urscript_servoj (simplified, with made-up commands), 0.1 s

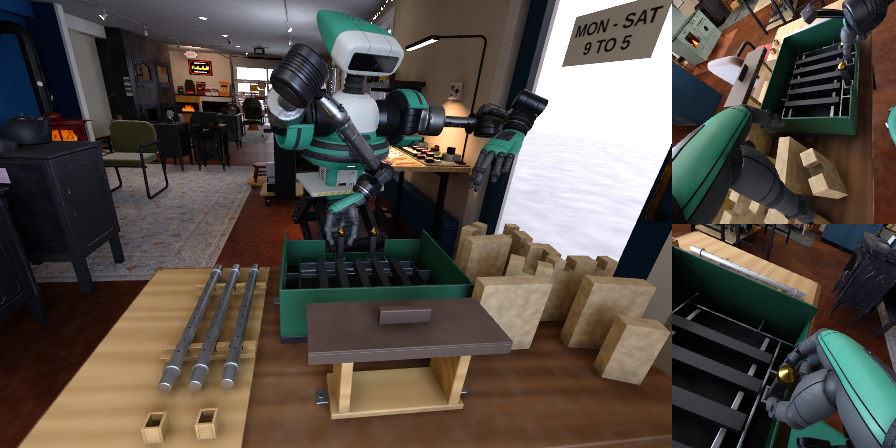R joints 120 13 -131 127 -84 90 38, 318 -150 93, 30 -13 -94, -32 -95 2, 20, tips 15 23 124, 15 71 126, 7 43 74, -10 40 66, -22 39 59. L joints 91 71 -72 111 114 -71 -32, 442 196 265, -4 -2 -100, -31 95 -1, 96, tips 15 12 123, 23 -106 124, 6 -106 125, -10 -40 66, -21 -39 59. Torso joints 246. Base. Camera 996 -485 455, -84 39 -38, 41 91 4
right: servoj([2.1007, 0.2297, -2.2926, 2.2252, -1.4590, 1.5723, 0.6699])
right: rq_move(203)
right: set_thumb([0.015, 0.023, 0.124])
right: set_index([0.015, 0.071, 0.126])
right: set_middle([0.007, 0.043, 0.074])
right: set_ring([-0.010, 0.040, 0.066])
right: set_little([-0.022, 0.039, 0.059])
left: servoj([1.5906, 1.2399, -1.2571, 1.9396, 1.9974, -1.2451, -0.5622])
left: rq_move(0)
left: set_thumb([0.015, 0.012, 0.123])
left: set_index([0.023, -0.106, 0.124])
left: set_middle([0.006, -0.106, 0.125])
left: set_ring([-0.010, -0.040, 0.066])
left: set_little([-0.021, -0.039, 0.059])
set_torso([0.246])
set_base([0.000, 0.000, 0.0000])

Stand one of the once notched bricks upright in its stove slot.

right: servoj([2.0972, 0.2280, -2.2950, 2.2215, -1.4614, 1.5704, 0.6685])
right: rq_move(202)
right: set_index([0.015, 0.072, 0.125])
right: set_middle([0.007, 0.044, 0.074])
right: set_ring([-0.010, 0.040, 0.065])
left: servoj([1.6769, 1.2327, -1.3815, 1.9255, 2.0239, -1.2093, -0.6219])
left: set_little([-0.021, -0.038, 0.060])
set_torso([0.247])
set_base([0.000, 0.000, 0.0001])
